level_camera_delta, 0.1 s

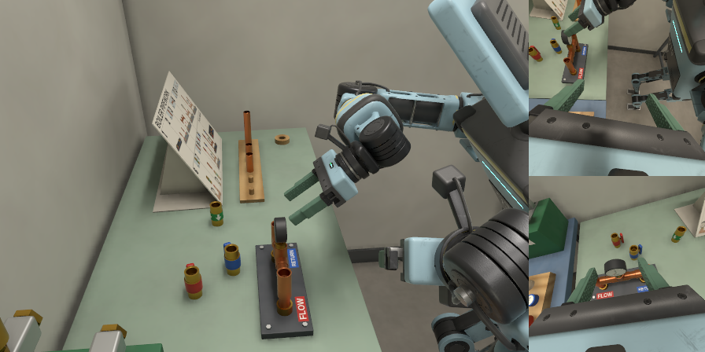R 42 488 691, -79 61 -6, -7 2 100, 72. L 203 388 419, 8 66 74, 99 0 -10, 110. Base. Camera 698, -2 52 86, 100 3 0

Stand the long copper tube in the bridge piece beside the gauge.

R505476541500504500500 L500500500 B500500500
